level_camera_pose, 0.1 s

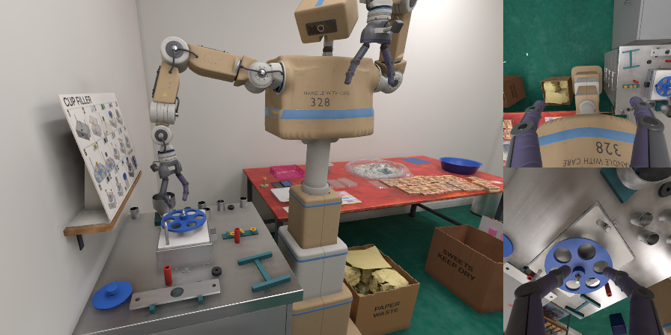R -262 375 801, 15 99 -7, 47 -1 88, 49, tips 0 -33 146, 0 33 147. L 350 -30 771, 0 100 0, -97 0 -25, 126, tips 0 75 146, 0 -74 147. Base. Camera 1409, 0 30 95, 100 0 0
R435594450515599493547499588049t500500500i500500500 L587492443500600500403500475126t500500500i500500500 B500500500

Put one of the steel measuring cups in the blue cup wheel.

R426591460505600498538499592050
